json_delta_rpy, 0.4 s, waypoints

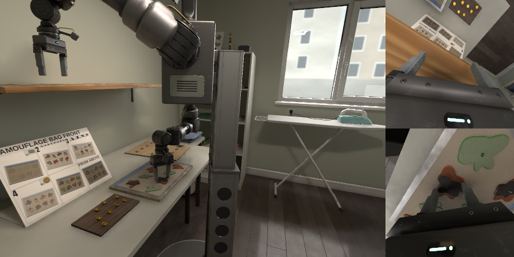R 177 -76 35, 0 0 -100, 83 56 0, 55. L 550 99 540, 0 0 -100, 0 100 0, 110. Base. Camera 14 881 524, 1 -97 -23, -100 -2 2

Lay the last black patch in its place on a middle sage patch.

{"right": {"position": {"x": -0.1, "y": -0.3, "z": 2.9}, "rotation": {"roll": 0.0, "pitch": -0.1, "yaw": -0.1}, "grip": 0.64}, "left": {"position": {"x": 0.0, "y": -0.1, "z": 0.0}}}
